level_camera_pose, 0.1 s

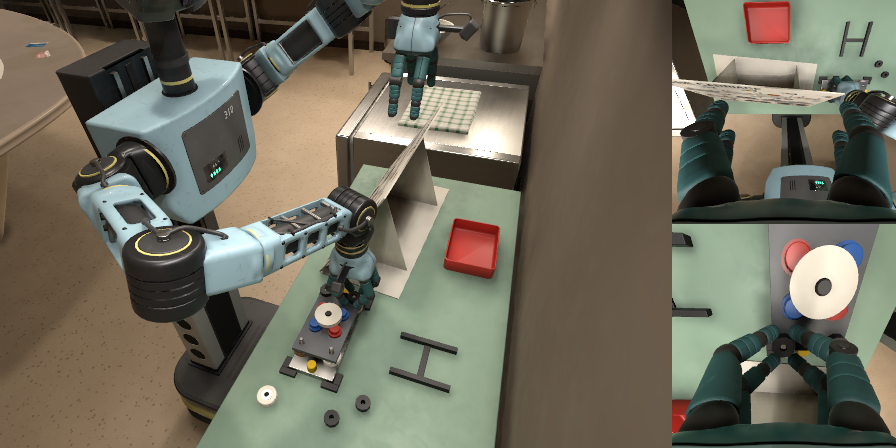R 5 668 533, 1 100 0, -94 1 34, 8, tips 19 -12 131, 19 12 131, -19 12 131, -19 -12 131. L 121 328 705, 0 100 0, -37 0 -93, 112, tips 19 66 131, 19 -66 131, -19 -66 131, -19 66 131. Base. Camera 729, -3 67 75, 100 5 0
R501667383501600500406501534008t500500500i500500500m500500500r500500500 L530582426500600500463500407112t500500500i500500500m500500500r500500500 B500500500

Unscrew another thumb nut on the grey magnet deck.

R501667383500600500447500584009
